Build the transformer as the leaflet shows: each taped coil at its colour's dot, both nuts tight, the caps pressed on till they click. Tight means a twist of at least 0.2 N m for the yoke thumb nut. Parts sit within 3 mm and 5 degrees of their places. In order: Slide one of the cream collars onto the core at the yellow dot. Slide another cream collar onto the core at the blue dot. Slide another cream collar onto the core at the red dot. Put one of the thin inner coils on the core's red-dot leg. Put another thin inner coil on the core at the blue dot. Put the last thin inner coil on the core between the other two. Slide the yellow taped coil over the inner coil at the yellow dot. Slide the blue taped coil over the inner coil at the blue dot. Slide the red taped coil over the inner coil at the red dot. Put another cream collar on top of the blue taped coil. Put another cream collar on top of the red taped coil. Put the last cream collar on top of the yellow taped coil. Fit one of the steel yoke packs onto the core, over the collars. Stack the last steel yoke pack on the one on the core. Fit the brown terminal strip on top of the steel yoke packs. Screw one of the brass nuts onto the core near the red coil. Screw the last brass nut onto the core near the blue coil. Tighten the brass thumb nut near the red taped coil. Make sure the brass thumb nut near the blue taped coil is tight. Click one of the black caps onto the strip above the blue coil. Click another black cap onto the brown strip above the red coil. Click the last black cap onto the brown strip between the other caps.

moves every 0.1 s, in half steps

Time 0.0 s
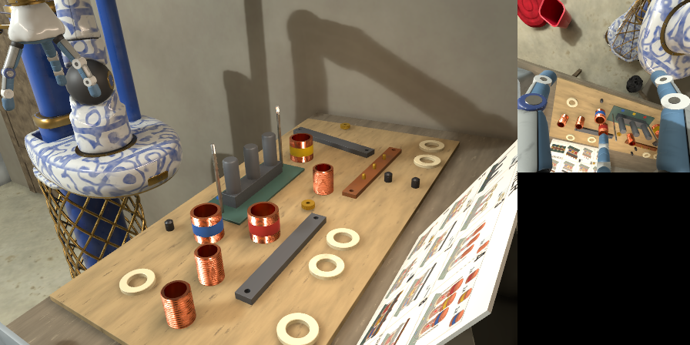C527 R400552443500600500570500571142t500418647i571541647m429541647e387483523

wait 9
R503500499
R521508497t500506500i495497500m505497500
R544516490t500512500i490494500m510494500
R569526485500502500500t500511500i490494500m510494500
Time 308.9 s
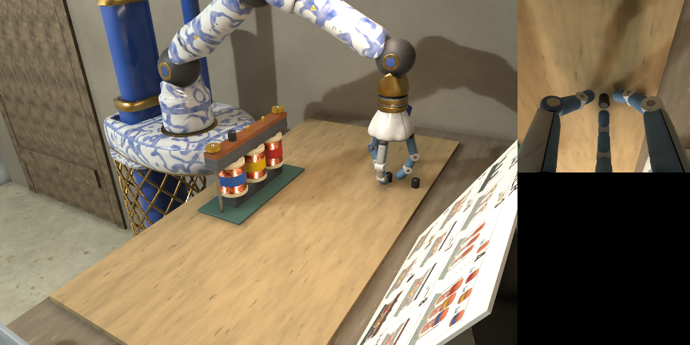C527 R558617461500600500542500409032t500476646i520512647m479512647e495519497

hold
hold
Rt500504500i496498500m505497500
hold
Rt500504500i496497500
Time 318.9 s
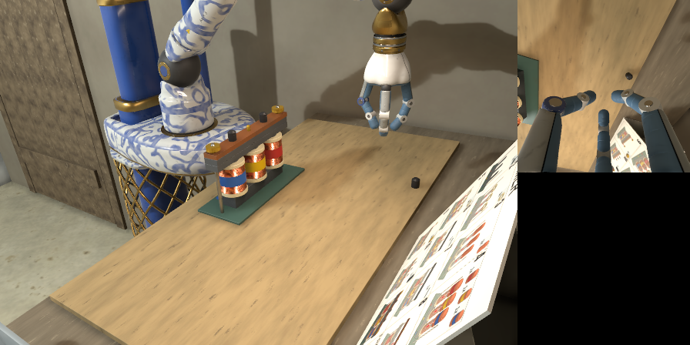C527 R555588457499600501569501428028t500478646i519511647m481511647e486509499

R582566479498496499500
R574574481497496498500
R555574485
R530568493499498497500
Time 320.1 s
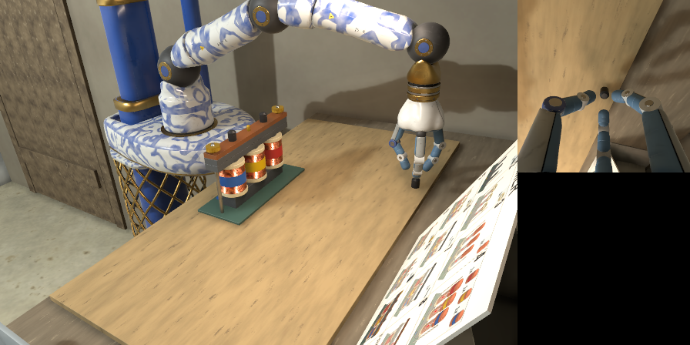C527 R570611453500600500571500429029t500477647i520511647m480512647e501532494

R499544497t500498500
R498534499
R498518499
R500506500
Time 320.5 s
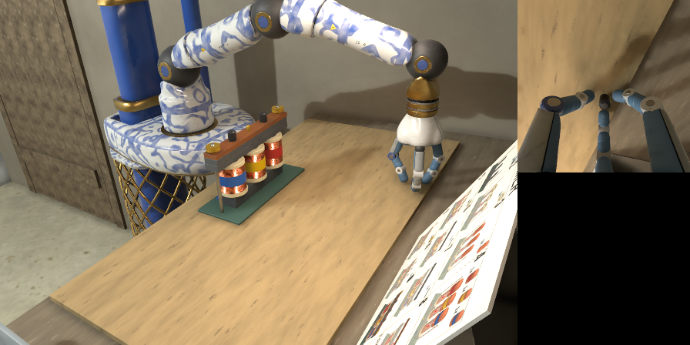C527 R570617453500600500571500429032t500476647i521512647m480512647e502535493

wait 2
Rt500505500i495497499m505497499
hold
Rt500505500i495497500m505497500
Rt500505500i496498500m504498500
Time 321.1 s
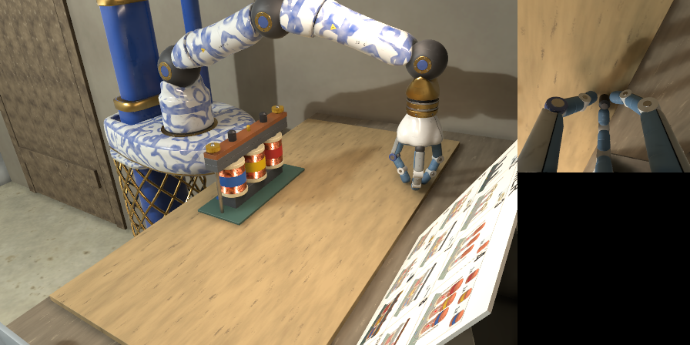C527 R570617453500600500571500429022t500481647i516509646m484509646e502535493

Rt500505500i496498500m504498500
Rt500505500i495497500m504497500
Rt500505500m504497500
Rt500504498i495497497m505497497
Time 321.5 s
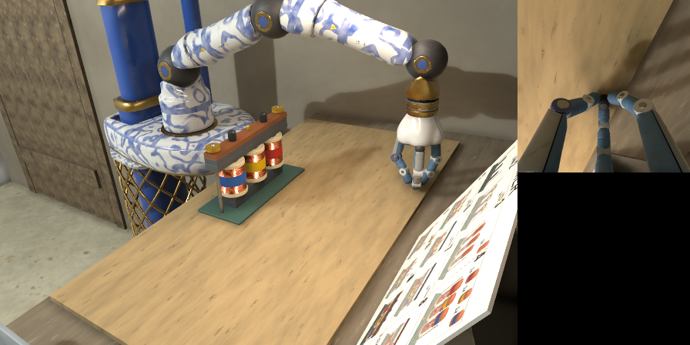C527 R570617453500600500571500429014t500485647i513508647m487508647e502535493

Rt500512493i484491490m516491490
Rt500519488i475486482m524486482
R500492500t500521487i474485480m526485480
R500478500m525485481
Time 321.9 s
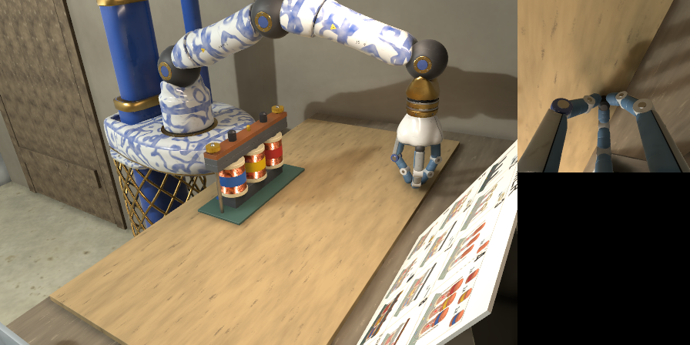C527 R570617453500600500571500429010t500488645i511506646m489507646e502535493

R493456500t500519489i475486481
R478432500500504500500
R458418502500506500500i475487482
R438416503500508500500
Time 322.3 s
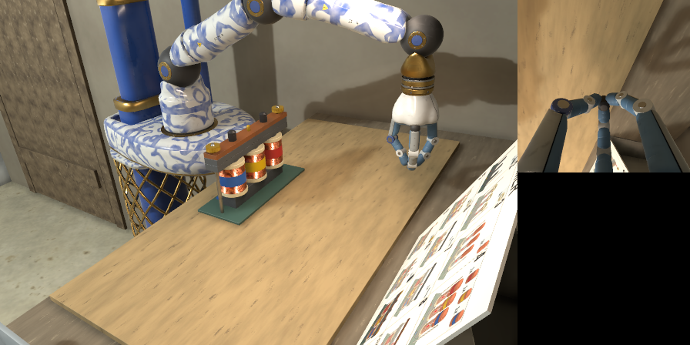C527 R565604453500600500569499428010t500488645i511506646m489507646e497525495

R423420505502508501500
R413426506502508501500
R407436507501508503500
R403442507501508503500
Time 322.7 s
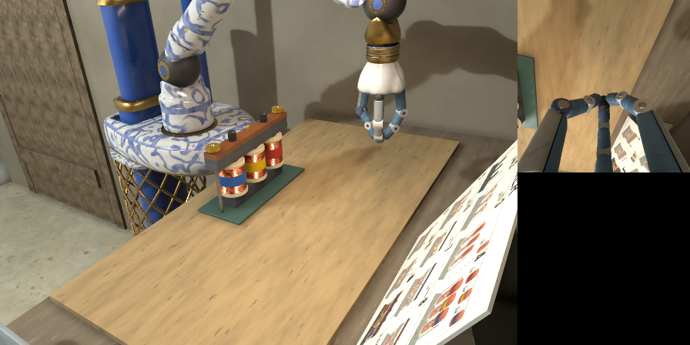C527 R550590454501600500565499424010t500488645i511506646m489507646e483506500

R400446507502508501500
R396450507502508501500
R393454507501508503500
R393460507501508503500i474488482
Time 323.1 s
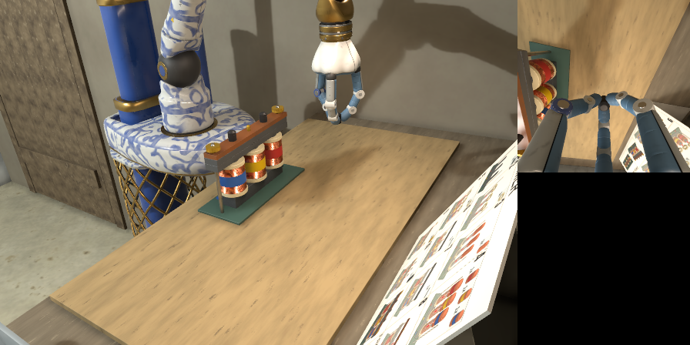C527 R526578456501600499560499420010t500488645i511506646m489507646e467494508

R393464507502508501500
R393466507503508502500
R391472506502508504500
R389478507501508503500
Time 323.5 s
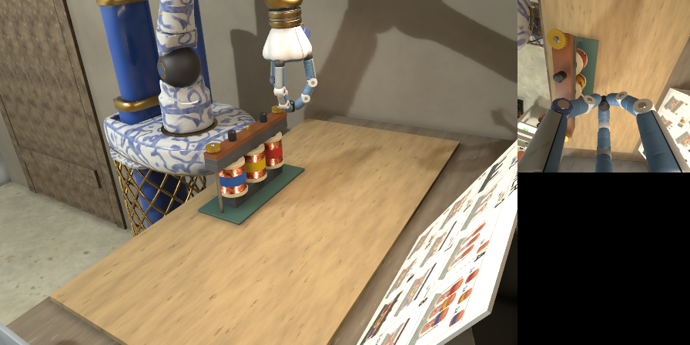C527 R503571458501600500555499417010t500488645i511506646m488507646e453487518

R394488506501508503500
R409500505502508501500
R434516503
R465530503501502503500
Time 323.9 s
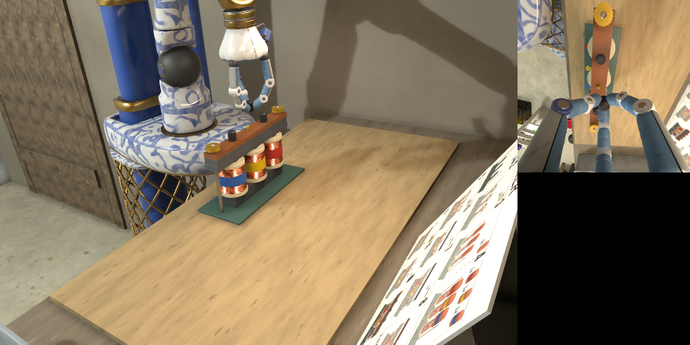C527 R486571460501600500551499414010t500488645i511506646m488507646e445484526

R486530500
R497518501
R500506500
hold
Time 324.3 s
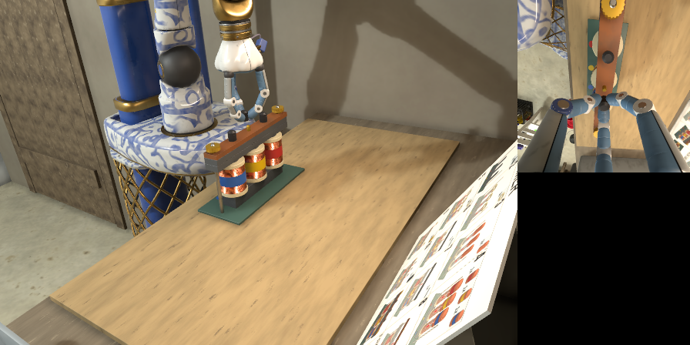C527 R483576460500600500551500414010t500488645i511506646m488507646e445484526

hold
R500500500
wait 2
R502502501
R502504504
R503508507
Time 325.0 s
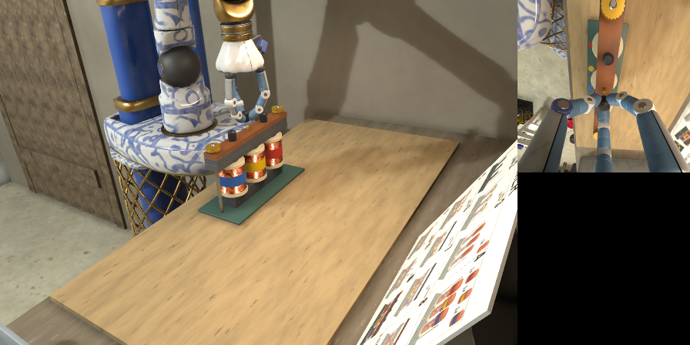C527 R483576461500600500551500414010t500488645i511506646m488507646e446484526

R505508508
R505508508
R503508507
R502508504
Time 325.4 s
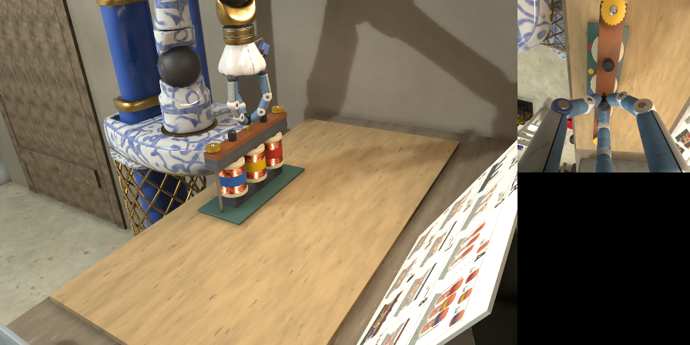C527 R484578462500600500551500414010t500488645i511506646m488507646e446484526

R501510503
R502512501
R500510500
R500510500
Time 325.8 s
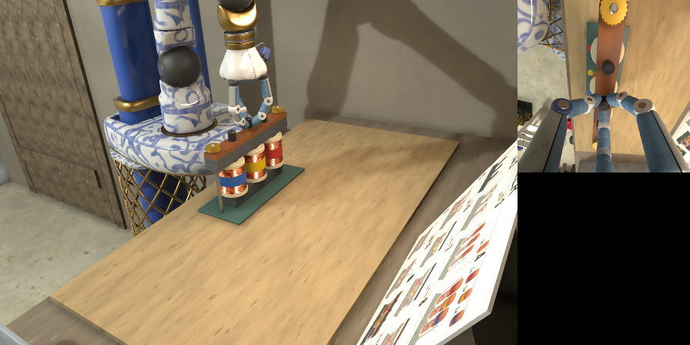C527 R484581462500600500551500414010t500488645i511506646m488507646e446484525

R499508502
hold
hold
R500506500
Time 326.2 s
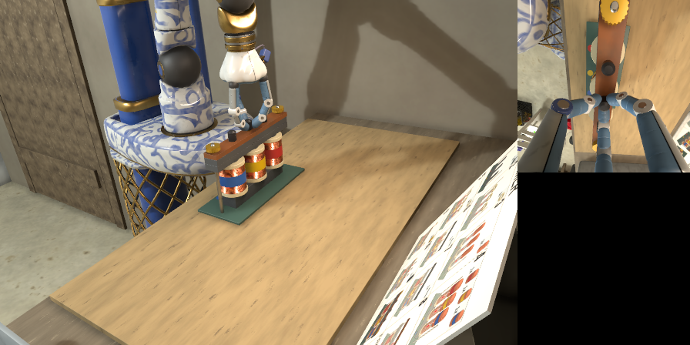C527 R484581462500600500551500414010t500488645i511507646m488507646e446484525

R500510500
R499512502
R499514502i474489482m526485481
R500514500
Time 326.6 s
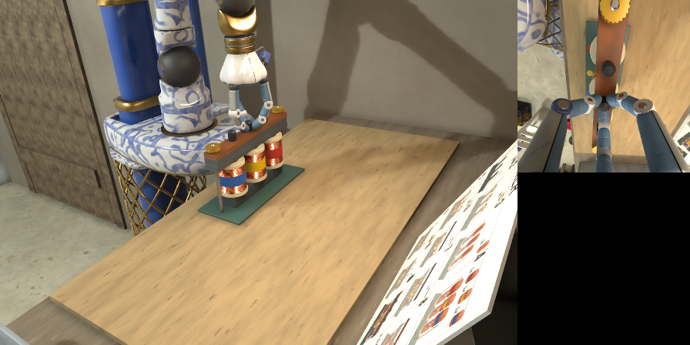C527 R484582462500600499551499414009t500488645i510507645m488507646e447484525

hold
hold
R501500498500500500500
hold
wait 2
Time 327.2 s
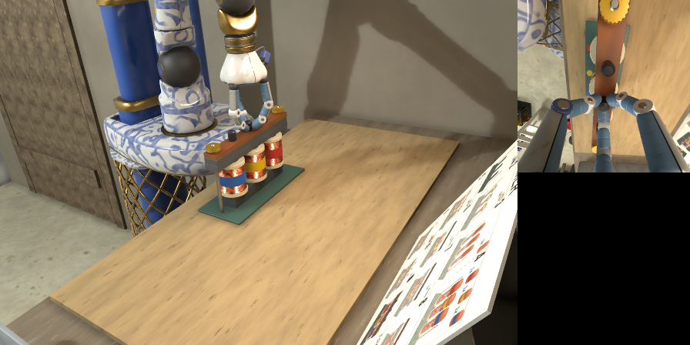C527 R484582462500600499551499414009t500488645i510507645m488507646e446484525

R500500500
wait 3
R500502500t500513493i482492489m520489487
R500508500t500504498i494498497m506497497
R499512502t500499500i501500500m499500500
R499512502502500501500t500499500i501501500m499500500
Rt500498500i501501500m499500500
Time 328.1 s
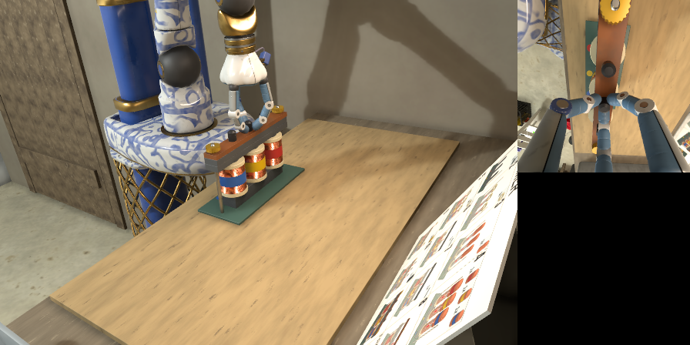C527 R484583462500600499551499414012t500487645i512507645m487508645e447484525

Rt500497500i502501500m498501500
Rt500492501i506504501m494503501
Rt500483502i514508502m487507502
Rt500475502i521512502m480511502
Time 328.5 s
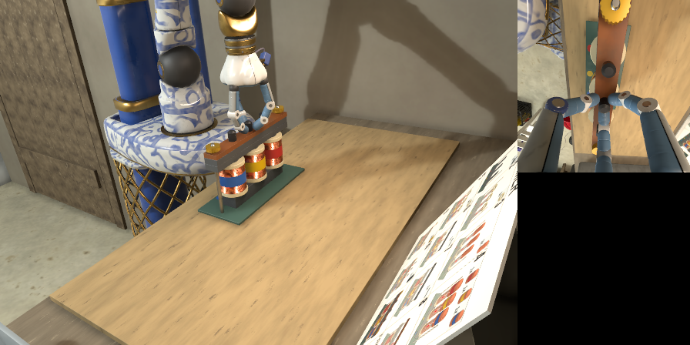C527 R484583462500600500551500414016t500484644i513508644m485509644e447484524

Rt500474502i524513502m477513502
Rt500491500i523513501m478512501
Rt500501500i511506501m479511502
Ri498499500m479511502
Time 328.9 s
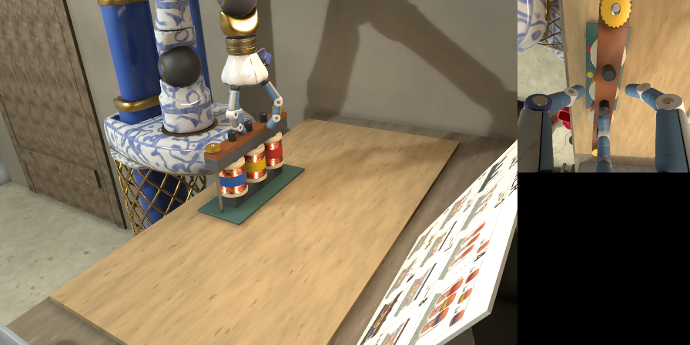C527 R485583463499600499551500414059t500461646i539523646m474515643e447484525

Ri493496501m479512503
Rm479512503
Ri496498500m478512503
Rm478512503
